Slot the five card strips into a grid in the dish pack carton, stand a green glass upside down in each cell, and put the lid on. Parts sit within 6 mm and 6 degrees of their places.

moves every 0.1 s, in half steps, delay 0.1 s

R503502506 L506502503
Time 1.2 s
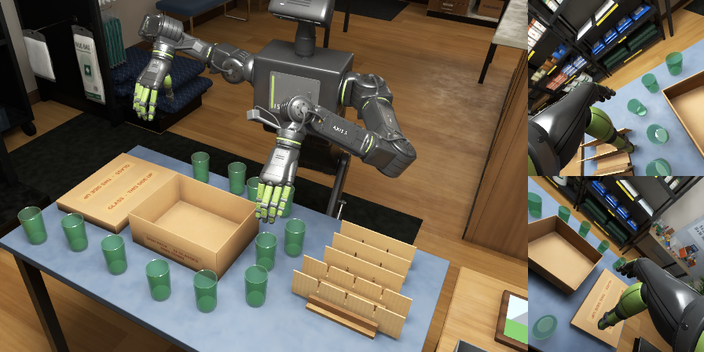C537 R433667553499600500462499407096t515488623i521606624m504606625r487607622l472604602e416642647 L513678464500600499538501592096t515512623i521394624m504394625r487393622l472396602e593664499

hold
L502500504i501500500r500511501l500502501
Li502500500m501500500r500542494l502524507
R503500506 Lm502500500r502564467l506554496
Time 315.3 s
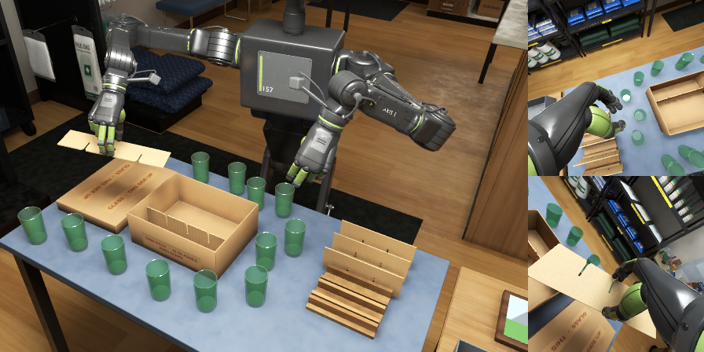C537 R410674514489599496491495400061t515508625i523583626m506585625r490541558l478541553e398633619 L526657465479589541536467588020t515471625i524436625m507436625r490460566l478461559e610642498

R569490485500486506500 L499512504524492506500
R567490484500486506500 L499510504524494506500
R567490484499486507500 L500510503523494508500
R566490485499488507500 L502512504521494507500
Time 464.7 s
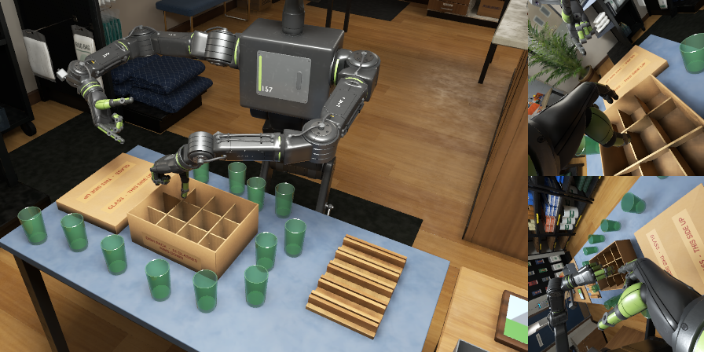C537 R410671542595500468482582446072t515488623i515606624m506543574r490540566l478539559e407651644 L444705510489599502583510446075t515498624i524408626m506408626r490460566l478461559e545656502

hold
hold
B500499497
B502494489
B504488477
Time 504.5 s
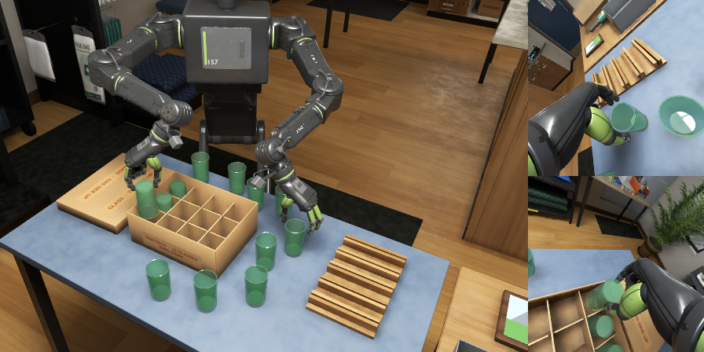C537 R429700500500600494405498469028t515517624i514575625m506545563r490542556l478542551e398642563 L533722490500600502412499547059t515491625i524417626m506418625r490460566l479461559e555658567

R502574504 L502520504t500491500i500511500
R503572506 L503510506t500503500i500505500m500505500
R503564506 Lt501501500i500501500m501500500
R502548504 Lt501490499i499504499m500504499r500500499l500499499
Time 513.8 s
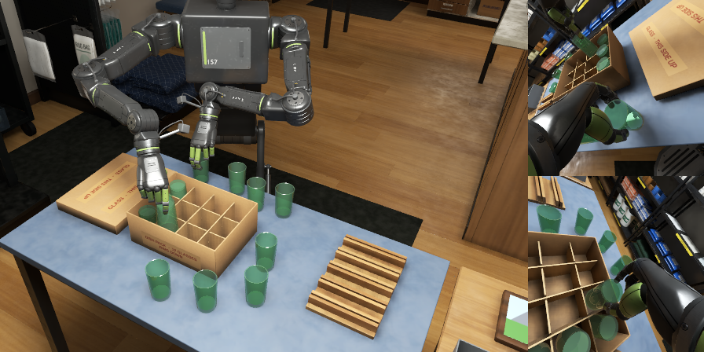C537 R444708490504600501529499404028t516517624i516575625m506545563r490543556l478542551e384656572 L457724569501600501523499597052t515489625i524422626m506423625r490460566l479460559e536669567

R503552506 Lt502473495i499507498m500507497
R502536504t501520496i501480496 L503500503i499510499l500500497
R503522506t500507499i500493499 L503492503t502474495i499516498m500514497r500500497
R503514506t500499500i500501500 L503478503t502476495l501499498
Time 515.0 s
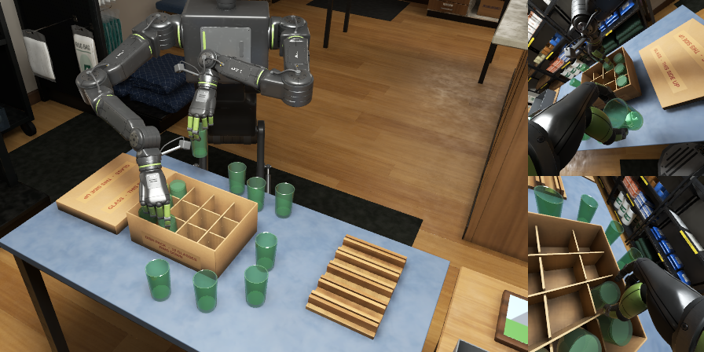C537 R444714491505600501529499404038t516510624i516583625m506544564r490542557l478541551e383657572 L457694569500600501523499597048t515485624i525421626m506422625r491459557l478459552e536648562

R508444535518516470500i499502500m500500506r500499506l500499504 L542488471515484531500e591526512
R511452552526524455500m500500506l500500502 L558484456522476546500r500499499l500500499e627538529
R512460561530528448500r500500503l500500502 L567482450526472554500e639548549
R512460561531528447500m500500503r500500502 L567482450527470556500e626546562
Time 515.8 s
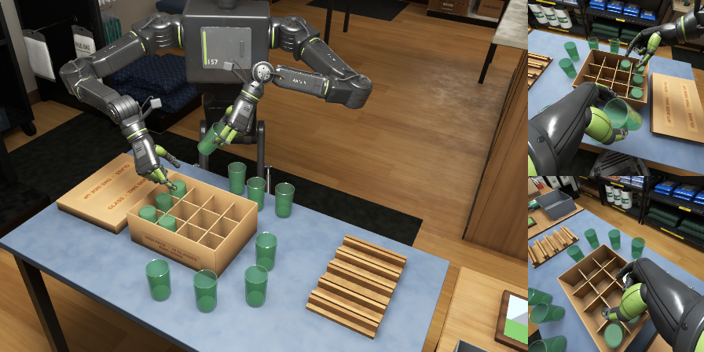C537 R450692513570569521501528404044t515507624i515587625m506544574r490541565l478540558e365658588 L478686550432571520496470595048t514485624i525421626m506422625r490457556l478458551e587663587

R515464566531528447500 L562486452526470557500
R516466565530528445500l500499501 L561486453527472559500
R521468562530528445500 L551488458527472559500
R530474556530528448500 L537490464526472554500
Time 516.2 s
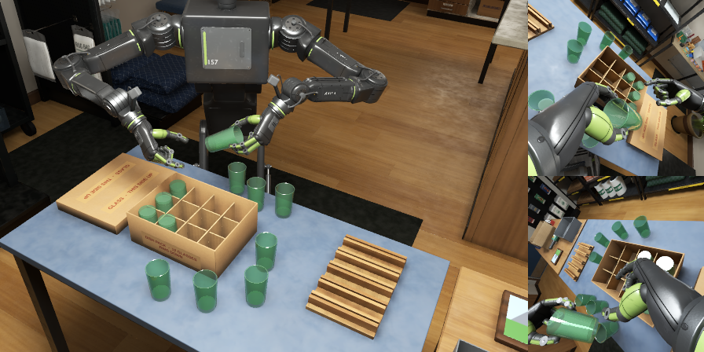C537 R453683525592535516497547412044t515507624i515587625m506544574r490541566l479539559e358659598 L488682540408537514494451587048t515485624i524421625m506423625r490457556l478458551e596665600

R535486539526522458500 L511496477521476545500
R537498522518516470500 L488502492514482532500
R526502511509508484500 L486502500508492518500
hold
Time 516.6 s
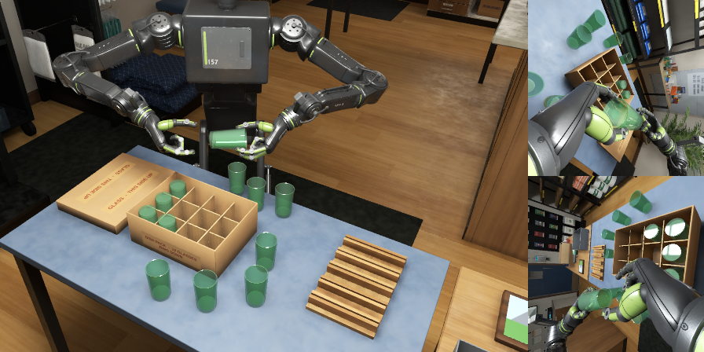C537 R460678532600500502501564423044t515507624i515587625m506544574r490541566l478539560e356662603 L490679533400501499499435576048t515485624i524421625m506423625r490457556l478458551e597671605

hold
R509500505
hold
hold
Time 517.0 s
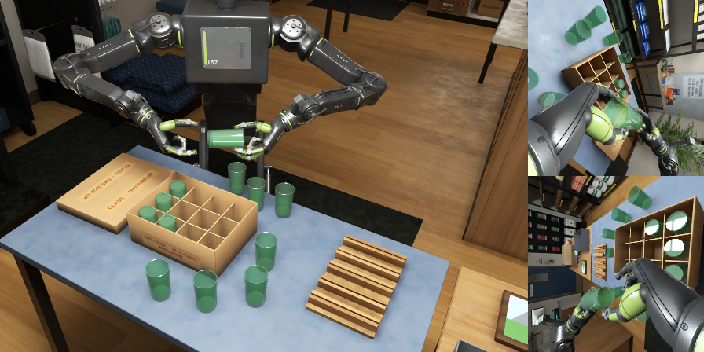C537 R460678532600499502502564423044t515507624i515587625m506544574r490541566l478539560e356662603 L490679533400500499499435576048t515485624i524421625m506423625r490457556l478458551e597671606

hold
R509502503 L504502501
hold
hold
R506500506
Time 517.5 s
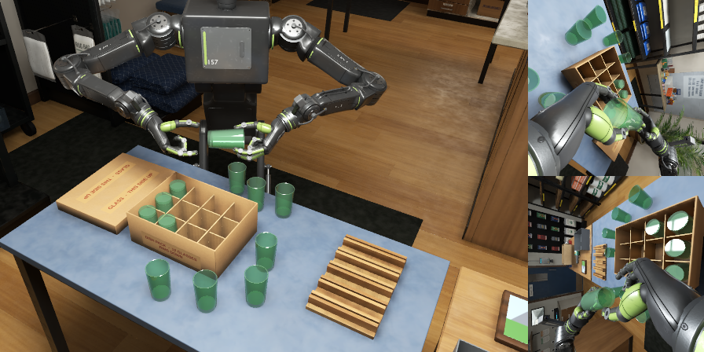C537 R460678532600500502502564423044t515507624i515587625m506544574r490541566l478539560e356662603 L490679533400500500499435576048t515485624i524421625m506423625r490457556l478458551e597671606

hold
R513500507
R524502509500502497500
R537504513
R547506514500502497500
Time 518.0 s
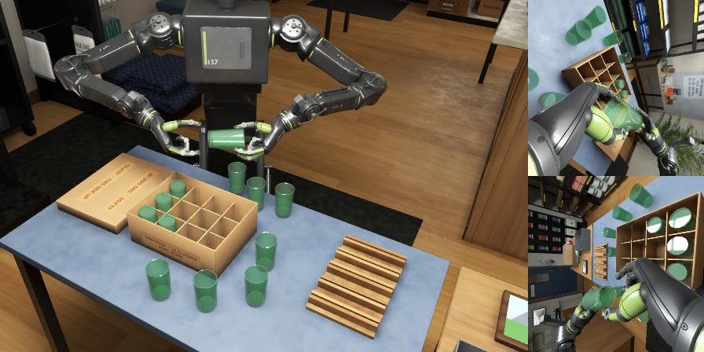C537 R463679533600498501502564423044t515507624i515587625m506544574r490541566l478539560e357664601 L490679533400500500499435576048t515485624i524421625m506423625r490457556l478458551e597671606

R551504513501502496500t500512500i500488500
R546502510
R534504508t500511500i500488500 L503502503
R521504507i501500500 L503504503
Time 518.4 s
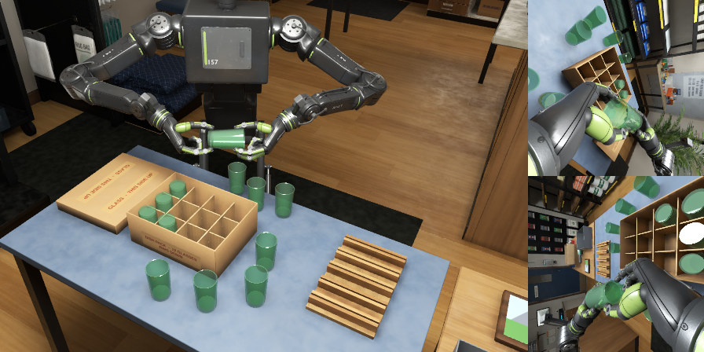C537 R471679533600496500502564424030t515515625i515578626m506544574r490541566l478539560e361669598 L490679533400500499499435576048t515485624i524421625m506423625r490457556l478458551e597671606

R514504508t500506499i501490499m500500499r500500499l501500499 L500506503
R509506508t501516497i502481496m500500497r500500497l501500497 L500508503
R506508508t502522495i503473493 L502508504t501487498i499507499m500506499
R507506507m500500497r500500497l501501497 L503508503500498500500t500499500i500499500m500500501
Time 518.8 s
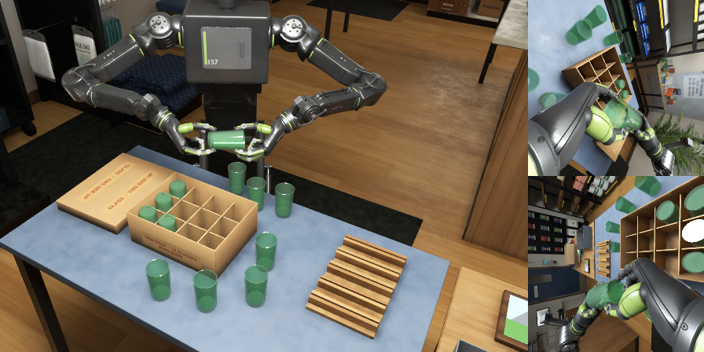C537 R472680533600496500502564424027t515517624i515575625m506544572r490541564l479539557e363671598 L490680533400500500500435576048t515485624i524421625m506423625r490457556l478458551e597672606

R507506507t502525494i503473493m500500497r500500497l501501497 L503506503t500502500i500498500m500498500
R507506507m500500497 L503506503t500503500i500496500m500496500
R506506506m500500497r500500497l500500498e497484494 L503506503t500510500i500490500m500489500r500501502l500501501
R506506506m500500497r500500497l500500498e497484494 L503508503t500514500i500486500m500484500r500503503l501503503
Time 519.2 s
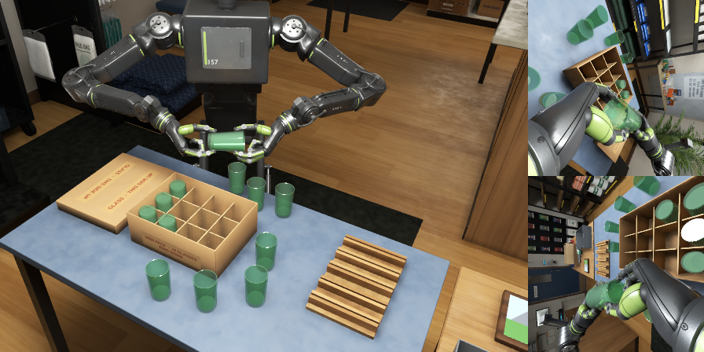C537 R472681533600496500502565424027t515518624i514575625m506544569r490540561l479540555e363671598 L490681533400500499499435576055t515488624i524418625m506419625r490457556l478458551e597672606

R500504506e494486500 L509508503t500510500i500491500m501487500r500502506l500501504
R490506507m500500497r500501497l500501498e489484506 L521506504t500504500i500497500m501495500r500501504l501501503
R479504496496496507500e484468502 L533506503498502493500m500501500r500500503l501500506
R473500480488490519500 L538512506497504480500t500499500m500502500r500500502
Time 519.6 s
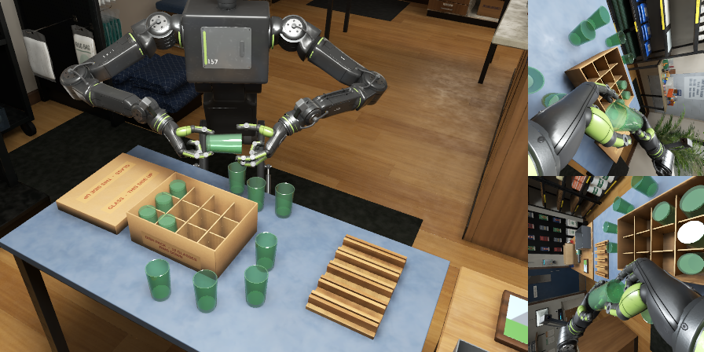C537 R469683533600498501502564423027t515518624i514575625m507544565r490541557l479541552e361667598 L493683533400503499498435576078t515500624i524407625m506406625r490460562l479461556e599670608

R479498458481484532500m500501498r500501499l500501499 L534520505493508466500r500500502
R490498441476478546500 L524530506490512452500r500500502
R498498432472472553500 L517532505489512445500r500500502
R500498431470472555500r499501499 L513534507490512444500r500500502
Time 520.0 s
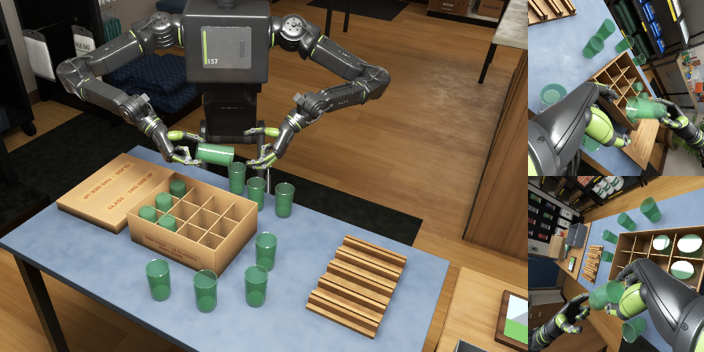C537 R464684520594530514498549413027t515518624i514575625m507545563r490542557l478542551e365659589 L499689534407535505483444581077t515499624i524407625m506407625r490460564l479461559e599666605

R501500432470472555500 L512534508489512442500r500500502e470486441
R500500434470472555500 L510532510489514442500
R501500435470472555500 L512532508489514442500
R502500433470472555500 L510536510489514442500
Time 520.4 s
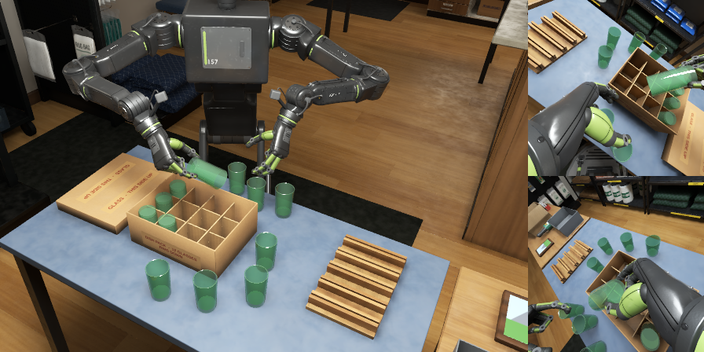C537 R463685506573565521501530405027t515518624i514575625m507545563r489543556l478542551e373654579 L501697535427568509472459587077t515499624i524407625m506407625r490460566l479461559e597663599

R504502435469474556500 L509536508489512442500
R503502436468474555500 L507538510489512442500
R503506439469472553500 L506538511490512444500
R503512445470472555500 L503540508491512442500e429498433
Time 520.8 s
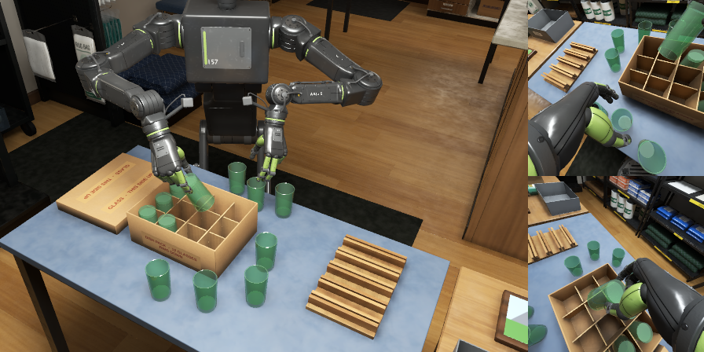C537 R462687489531594513516509402027t515518624i514575625m507545563r489543556l478542551e392645566 L505707537470595506467484593077t515499624i524407625m506407625r490460566l479461559e586662586

R506520462473476549500 L500538506492512448500e429498438
R505526483478482537500e536494488 L499530504492508462500e437504454
R504520498485488522500 L500518506495504476500e451502467
R504508504493494510500
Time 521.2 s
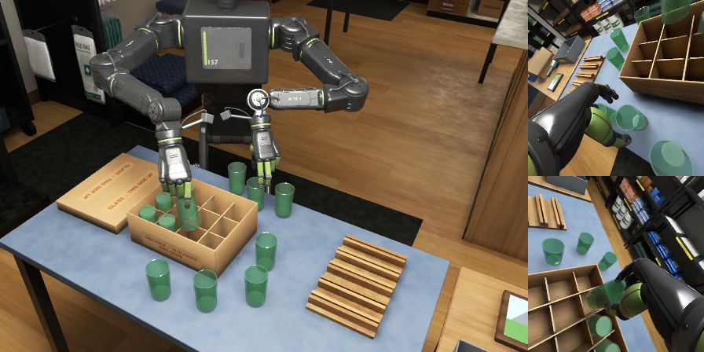C537 R461692482503600501528500404027t515518624i514575625m507545563r489543556l478542551e400642563 L505713537498600502470498595077t515499624i524407625m506407625r490460566l479461559e578662579

L502504504500502497500
hold
R503500506
R503506506 L501508501
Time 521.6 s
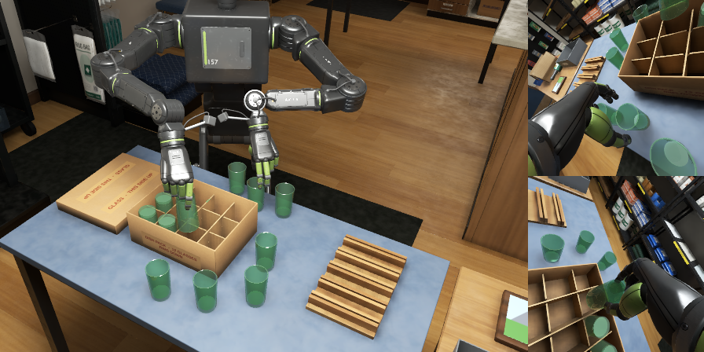C537 R461692482501600500529499404027t515518624i514575625m507545563r489543556l478542551e400641563 L505714537501600501471499596077t515499624i524407625m506407625r490460566l479461559e576662578

R504514507497500500500 L501520501
R506532508497500503500 L500534500t500488500i500511500m500512500
R506550508497500503500 L500546500t500487500
R504564507 L500544500t500488500i500511500m500512500
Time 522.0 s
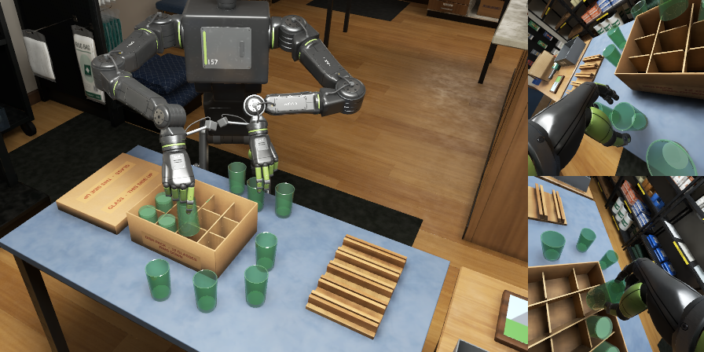C537 R461697483500600498529498404027t515518624i514575625m507545563r489543556l478542551e400643563 L505719537501600501471499596065t515493624i524413626m506413625r490460566l479461559e575664578

R504572507499500501500 L501532501t500489500i500512500m500512500
R502572507 L503518503t500499500i499500500m500500499
R502568507 Lt501490499i499503499m500502499r500500498l500500498
R500556506 Lt502479497i499507499m500505498r500500497
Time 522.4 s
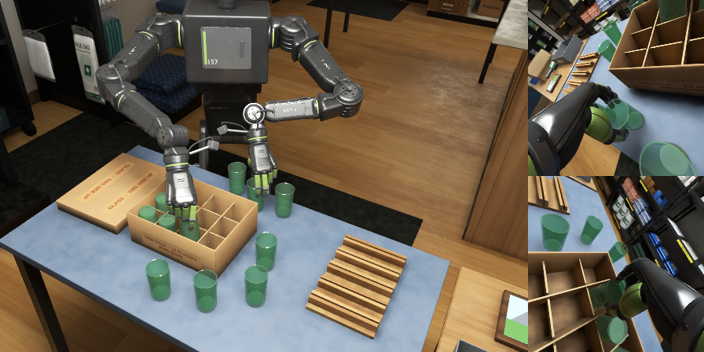C537 R462713483499600498529498404027t515518624i514575625m507545563r489543556l478542551e402650563 L505724536501600501471499596051t514487625i524420626m506422625r490460566l479461559e574668579

R502538504 Lt502477496i499511499m500509498l500500497
R503524506t500513498i502486498 L503498503t502475495i499516498m500512498r500500497
R504516507t499500500i500499500 L503492503m500514497r500500497l501499498
R503508506t500498500i500502500 L501470501t502475494r500500497l501499498
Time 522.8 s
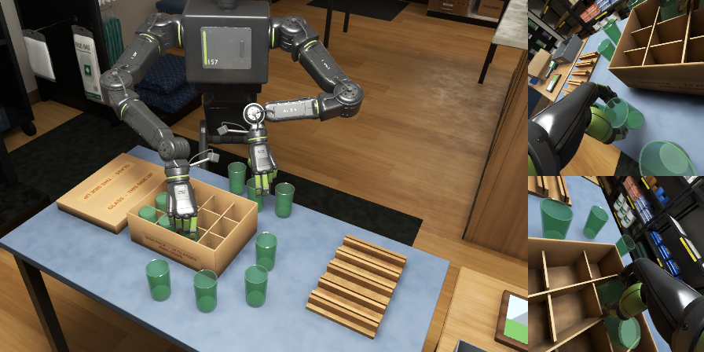C537 R462721483500600497529498404029t515517624i514576625m507545563r489543556l478542551e404656563 L505724537501600502471499596047t515484624i524420625m506423625r490460562l479460556e574667579

Rt501496500i500504500 L501434501r500500497l500499498e488464478
Rt501497500 L501408501m499512497l500500498e491450475
L501394501r500499497l500500498e485450475
R500488506m500499504r500498502l500499501 L503402503e485456478
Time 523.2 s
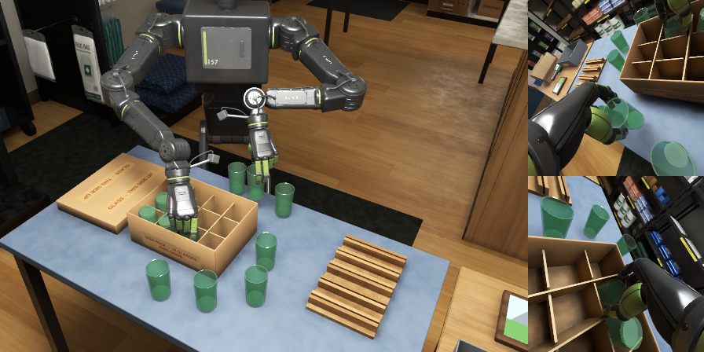C537 R462721483500600498529498404034t516513624i514580625m507545563r489543556l478542551e404656563 L505705536501600501471499596047t515484624i524421625m506423625r490460559l479460553e575658576

R502468507m500498507r500499504l501498505 L503424503m500512497l500499498e483464481
R502450507501502499500t500494500i501506500m500498508l500499504 L503452503500498503500e484476485
R502440510504504496500m500500506r500499506l500499503 L500478503500498506500r499499499
R498442523510510487500m500501504l500500502 L500492500503496517500
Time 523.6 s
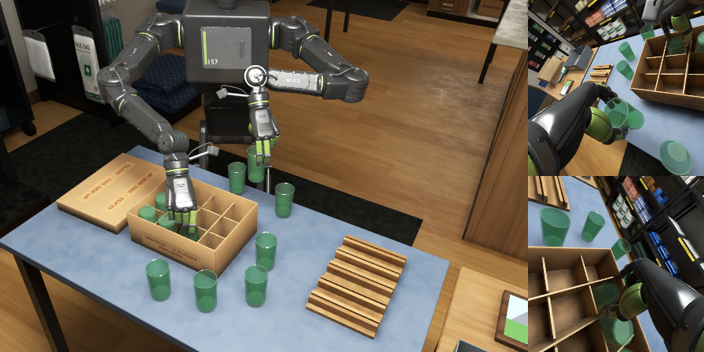C537 R462712483501600499528498404039t515509624i515584625m507543571r490541561l478540555e401651563 L505694537499600502471498596047t515484624i524421625m506423625r490459557l478459552e576653575

R493450540520520473500i500502500m500501503r500499505 L499488499507492534500
R490458554530528460500r500500502l501500502 L497482497508490546500r500498499
R489462561533530454500r500500502 L497480497508490552500
R486464564534532452500l501500502 L497480497510488553500
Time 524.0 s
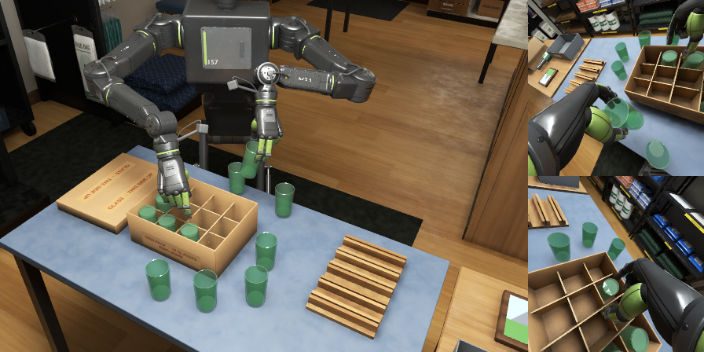C537 R460701494529595515511512401043t516507624i515586625m506544574r490540565l478540557e389649567 L502690536468594507467482593047t515484624i524421625m506423625r490457556l478458551e584656582

R488464565536534454500 L496480496510488553500
R488466565537534452500 L496482496510488556500e521520528
R486468567537532452500l500500501 L494482497510486556500e516522526
R488468568535532451500 L494482497509486555500e512526525
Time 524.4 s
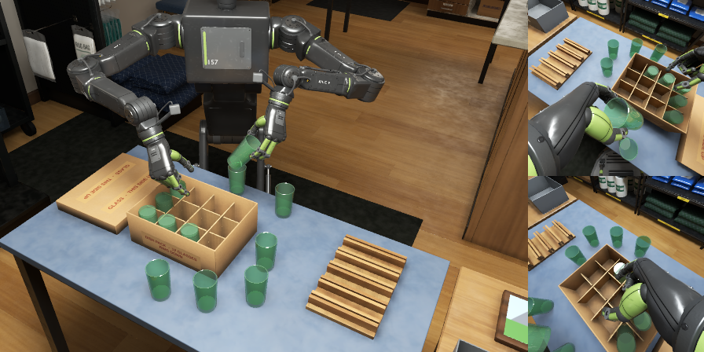C537 R458693508565572525495537407043t516507624i515586625m506544574r490540566l479540559e375652577 L499684535432573509470461587047t514484624i524421625m506423625r490457556l478458551e592661592

R489468567534534452500l500499501 L493484499509488555500e508528524
R489470567536534454500 L492486500510488556500
R491468568535532451500 L490488499510488556500
R496472568534532452500 L486494500509488555500
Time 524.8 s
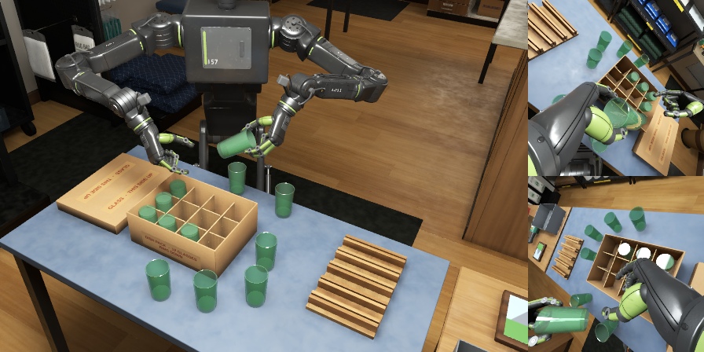C537 R456685521589541521491560421043t516507624i515586625m506544574r490540566l478539560e365654586 L496680534410542506481446582047t514484624i524421625m506423625r490457556l478458551e596665599

R503474564534532452500 L479502502509488555500
R514482549531528458500 L480506503510490548500
R526494528525522468500 L486506503507492534500
R527500512515514481500 L493504502503496520500
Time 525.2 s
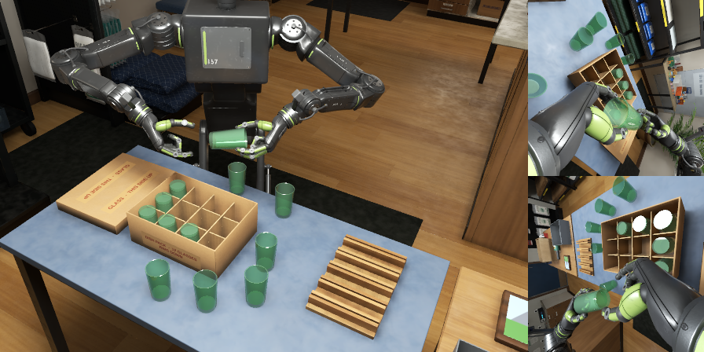C537 R458678532600503503499580440043t516507624i515586625m506544574r490540566l478539560e356656600 L491679533400504500497436576047t514484624i524421625m506423625r490457556l478458551e596675606

L499504501500498508500
R507502504501500499500 L503502503
hold
hold
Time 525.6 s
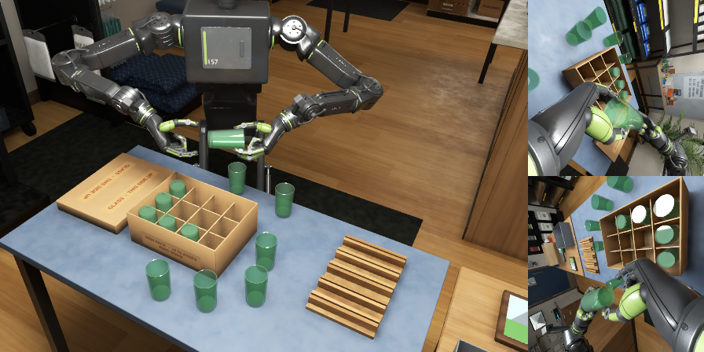C537 R460678532600499501501582443043t516507624i515586625m506544574r490540566l478539560e357657599 L490679533400501499499435576047t514484624i524421625m506423625r490457556l478458551e595676607

hold
hold
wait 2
R517502508 L503500503
R530504512499502499500
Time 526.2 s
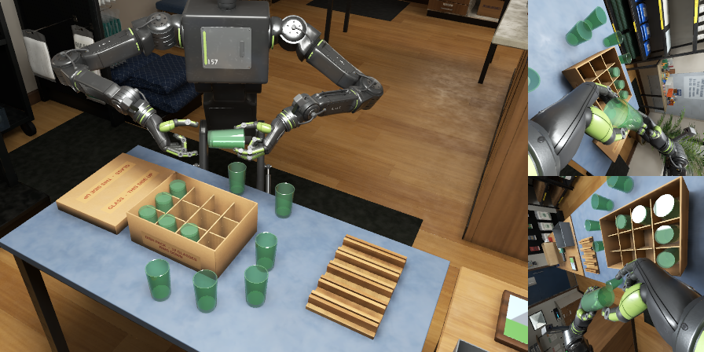C537 R460678532600500501501582443043t516507624i515586625m506544574r490540566l478539560e357657599 L490679533400501499499435576047t514484624i524421625m506423625r490457556l478458551e595676607

R543504513498502496500 L503500503500500503500
R551504513501500496500t499506500i500494500
R550502511t499512500i500488500 Lt504474495i498516498
R543500507t500512500i500488500e518502475 L503504503
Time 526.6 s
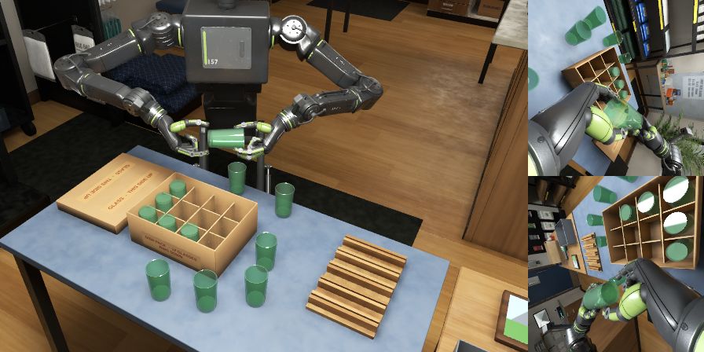C537 R470679534600497501503582443035t515512624i515580626m506544574r490540566l478539560e361660594 L490679533400500499499435576047t514484624i524421626m506423625r490457556l478458551e595676607

R527504506t500510500i500489500 L503506503
R514506505t500501500i500495500 L503506503
R509506505t501511498i502486497m500500498r500501498l501501498 L502506504
R507506507t502521495i503478494m500500497r500500497 L502508504500500500500t502480496i498512498m500509498
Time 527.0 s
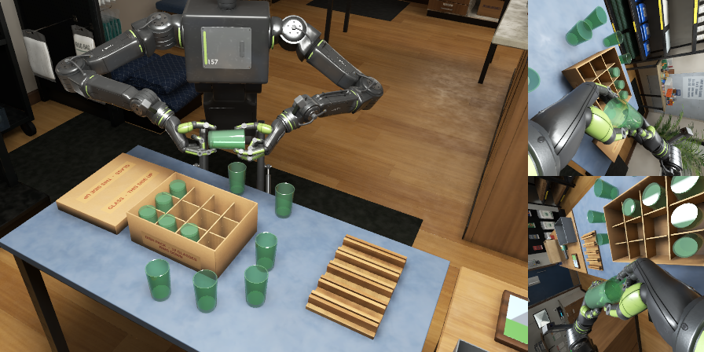C537 R472679533600497500503582443030t515515625i515576626m507544574r490540566l478539560e362659592 L490679533400500499499435576047t515484624i524421626m506424625r490457556l478458551e595676607

R507506507t502525495i503476494m500500497l501501497 L502508504t501493499i499504499m500503499
R507506507t502528494i503475493m500500497r500500497 L502508504t500501500i500499500m500499500
R506506506m500500497r500500497l501500498 L503508503t500503500i500497500m500497500
R506506506t502527494m500500497r500500497l500500498 L501508501t500505500i500495500m500495500
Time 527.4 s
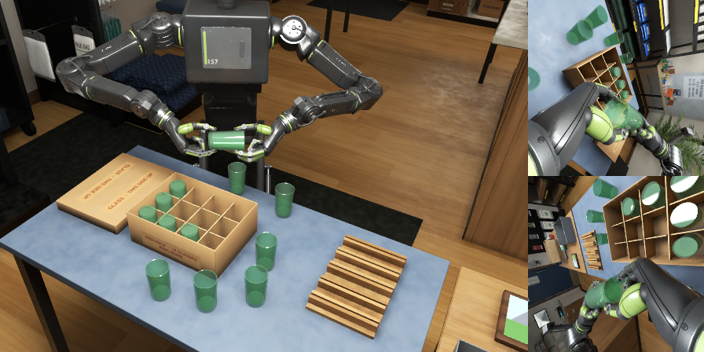C537 R472681534600497501503582443028t515517624i515574625m507544570r490540562l479540556e362660592 L490681533400500499499435576051t515486624i524419626m506422625r490457556l478458551e595677608

R506506506m500500497r500500497l500500498 L503508503t500516499i500485499m500484500r500502503l500501502
R503506506 L506508503t500513500i500489500r500503504l500502505
R489504503499500501500m500500497r500501497l500501498 L521506504499500499500t500508500i500494500m500491500r500501505l500501504
R476504499496498504500 L533506506498502496500t500501500r500501503
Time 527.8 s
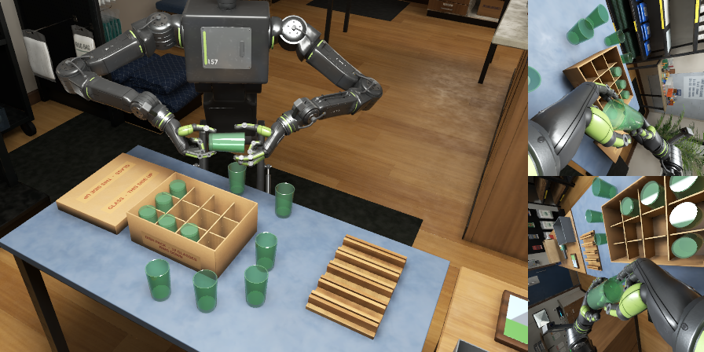C537 R471682533600497501503582443028t515517624i515574625m507544566r490540559l478540554e362660593 L492682533400501499499435576078t515500624i524406625m506407625r490459560l478460555e596676609

R477502486488490516500m500500497r500501498l500501498 L529512513491510483500t500499500r500500502l500500502
R486502471478480529500 L519520521485516469500i500501500r500500502
R499500458470472540500m500501498r500501498l500501498 L506526525479522458500r500500502
R507500452466468548500 L497530530476526450500r500500502l501500502
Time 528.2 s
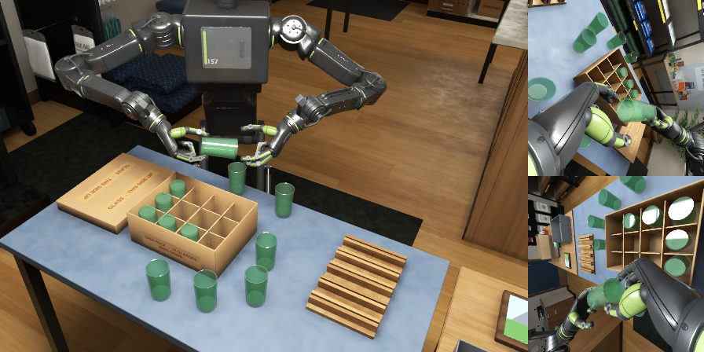C537 R467683529599513511497574433028t515517624i515574625m507544564r490541557l478541552e362658592 L495686537402517507495442581077t515499624i524407625m506407625r490459562l478460557e598673610

R510498452465466549500 L491530533475528448500r500500502
R511500453465466549500r500502499 L490532534475526448500r500500502e475490448
R513500454465466549500 L488532536475526448500r500500502l500500501
R513500454462466549500e555466450 L488530536475528448500l500501501
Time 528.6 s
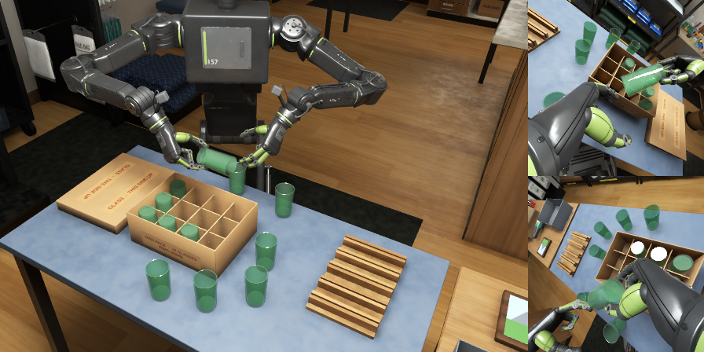C537 R468685516578557527494549413028t515517624i515574625m507545563r490543555l478542551e374651577 L493695544423560519494464593077t515499624i524408625m506407625r490459565l479460559e596669602

R513500454462466549500e557464455 L487532534476528447500
R514502456465468549500 L485534536476526447500
R514504459465468549500 L484536537475526448500
R513504460463466548500 L485536536475528448500
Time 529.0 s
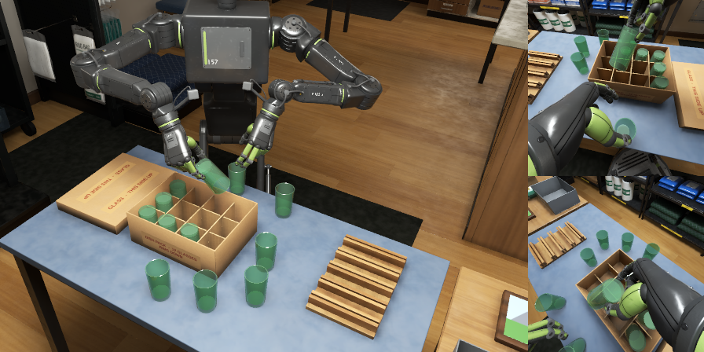C537 R469687506544587522505522403028t515516624i515574625m507545563r490543555l478542551e387643568 L491703552457589517504484599077t515499624i524408625m506407625r490459566l478461560e588670592

R513510466463466548500 L487538534475528448500
R513518474463468548500 L488540530475526448500
R511522488471474539500 L492534520479520458500
R507522501480480527500 L496526510486514471500
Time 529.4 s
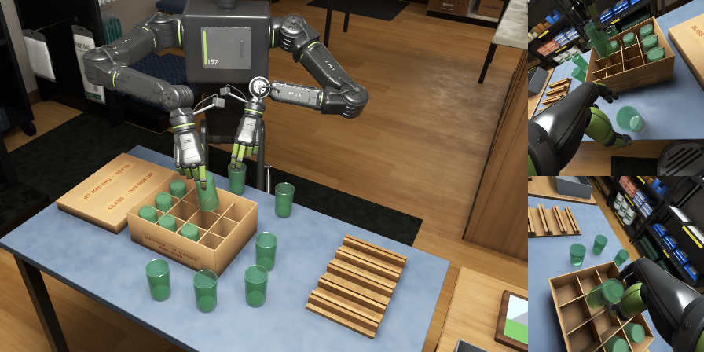C537 R470691498508600504525502403028t515516624i515574625m507545563r490543555l478542551e396639564 L490711557494600503519498598077t515499624i524408625m506407625r490459566l478461560e576672582

R506512506489490514500 L500518503494508483500
L503508503
R503500506 Le488494489
R502502504500500500500
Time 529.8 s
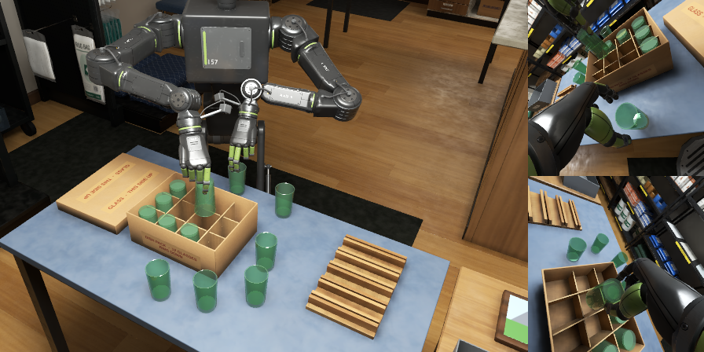C537 R470692498502600500529499404028t515516624i515574625m507545563r490543555l478542551e397639564 L490714557502600501523499597077t515499624i524408625m506407625r490459566l478461560e574672580

hold
L500504503
R497506503501500499500 L500514500
R493514502503500497500 L500528500t500493500i500506500m500506500
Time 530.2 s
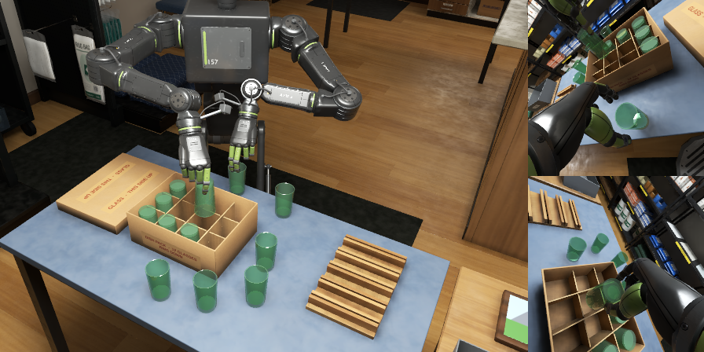C537 R469693498502600500529499404028t515516624i515574625m507545563r490543555l478542551e397639564 L489715557502600501523499597077t515499624i524408625m506407625r490459566l478461560e574672581

R496536502503500497500 L499542499t500487500i500512500m500512500
R500558503 L497548500t500487500i500512500m500512500
R502572504 L500538500t500489500i500512500m500512500
R502574504 L501524501t500501500i500507500
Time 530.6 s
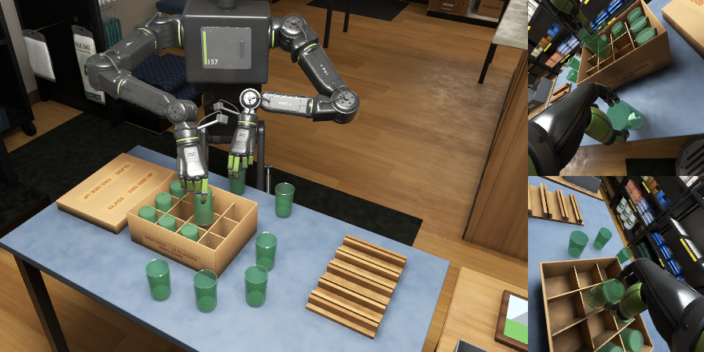C537 R468702498503600501529500404028t515516624i515574625m507545563r490543555l478542551e396643564 L489723556502600501523499597054t515488624i524419625m506419625r490459566l478461560e573676582

R500572506500500500500 Lt501493500i499503500m500501500r500500499l501500499
R502566504 Lt502481498i499505499m500503499r500500497l501500497
R502550504 Lt502472495i499508498m500507497
R502536504t501520496i503481496 Lt502476495i499510498r500500497l501500497
